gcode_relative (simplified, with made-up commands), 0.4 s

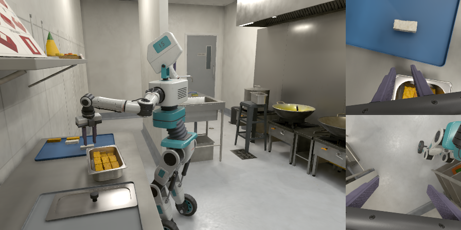R 233 -452 423, 0 0 -100, 0 100 0, 128. L 245 627 97, 19 -13 -97, -45 -89 4, 40. Base. Camera -719 1566 555, 41 -88 -23, -91 -42 -1

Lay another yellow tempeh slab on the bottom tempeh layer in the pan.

T2 G91 G1 X78.0 Y-39.4 Z-3.9 A0.6 B3.1 C16.4 S40.2
